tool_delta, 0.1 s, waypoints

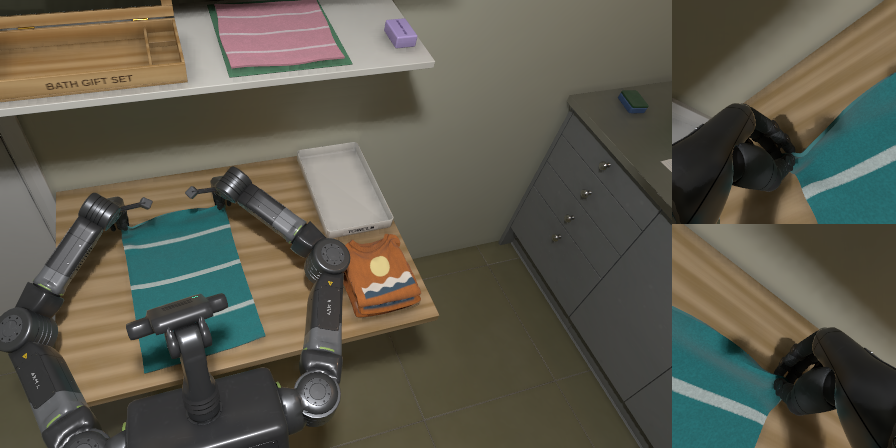R -225 1182 1010, -6 100 -1, -33 -1 94, 0, tips 16 46 121, 20 61 125, 4 57 124, -12 53 122, -27 56 109. L -471 1182 915, 4 100 2, 33 1 -94, 0, tips 18 -46 121, 22 -60 126, 4 -54 124, -13 -51 122, -27 -53 109. Base. Camera 1244, 7 77 63, 100 -9 0

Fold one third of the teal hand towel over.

R500488490501499504500t502520490i499482493m501493497r500500500l499501500 L501513491498500501500t501482490i498517492m501504497r500499500l500500500 B501500500
